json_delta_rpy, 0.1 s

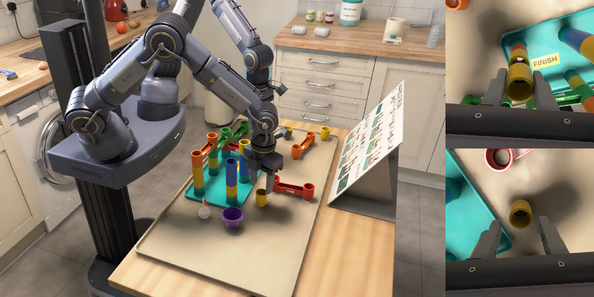R 539 -85 80, 0 0 -100, 91 -41 0, 49. L 457 109 166, 0 0 -100, -37 -93 0, 33. Base. Camera 772 -901 761, -33 77 -55, 92 39 -2

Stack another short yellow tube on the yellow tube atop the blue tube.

{"right": {"position": {"x": 1.0, "y": 0.0, "z": -11.8}, "rotation": {"roll": 0.0, "pitch": 0.1, "yaw": -0.5}}, "left": {"position": {"x": -0.3, "y": 1.1, "z": -5.7}, "grip": 0.00}}
